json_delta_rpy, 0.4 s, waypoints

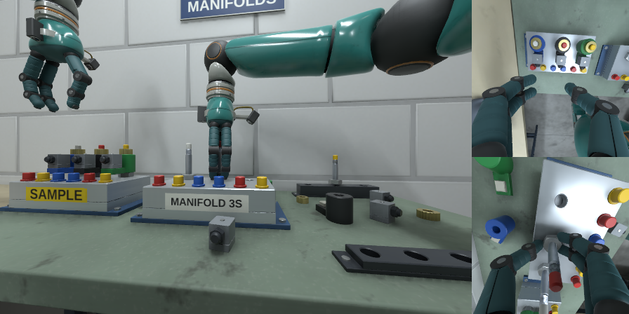R 506 79 76, -3 2 -100, -97 -25 3, 20, tips 0 -19 145, 12 18 146, -12 18 147. L 462 397 218, 1 -1 -100, 0 -100 1, 44, tips 0 32 146, 12 -30 147, -12 -30 147. Base. Head 6 0. Camera 183 9 106, 99 10 0, 10 -99 0

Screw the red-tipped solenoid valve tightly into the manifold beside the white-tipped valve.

{"right": {"position": {"x": 0.4, "y": -2.5, "z": -0.3}, "rotation": {"roll": -0.5, "pitch": 0.3, "yaw": -53.1}, "grip": 0.04, "thumb": {"thumb_x": 0.0, "thumb_y": 13.8, "thumb_z": -5.0}, "index": {"index_x": 0.0, "index_y": -10.0, "index_z": -3.1}, "middle": {"middle_x": 0.0, "middle_y": -12.2, "middle_z": -3.7}}, "left": {"position": {"x": 0.2, "y": 0.1, "z": 0.0}, "grip": 0.36, "thumb": {"thumb_x": 0.0, "thumb_y": 0.3, "thumb_z": 0.3}, "index": {"index_x": 0.0, "index_y": -0.4, "index_z": 0.1}, "middle": {"middle_x": 0.0, "middle_y": -0.4, "middle_z": 0.1}}, "base": {"forward": 0.1, "left": 0.0, "turn_left": 0.0}, "head": {"pan": 0.0, "tilt": -0.1}}
